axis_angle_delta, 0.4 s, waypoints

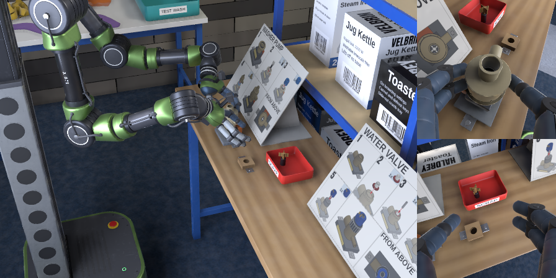R 548 -385 1012, 74 -21 -64, -28 -96 0, 70, tips 0 -44 145, 12 43 146, -12 43 147. L 583 -170 944, 30 -74 -60, -92 -38 1, 48, tips 0 34 145, 12 -31 146, -12 -31 145. Base. Camera 54 -1584 1904, 25 78 -58, 95 -31 -1

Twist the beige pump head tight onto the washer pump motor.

right position: 0.0 0.0 -0.1; rotation: -0.55 -0.50 0.67 0.2; gripper: 7.0; thumb: 0.0 0.0 0.0; index: 0.0 0.0 0.0; middle: 0.0 0.0 0.0
left position: 0.0 0.0 -0.1; rotation: 0.03 0.00 -1.00 7.6; gripper: 3.3; thumb: 0.0 -3.4 -1.2; index: 0.0 2.5 -0.8; middle: 0.0 2.4 -0.7
base: 0.0 0.0 0.0
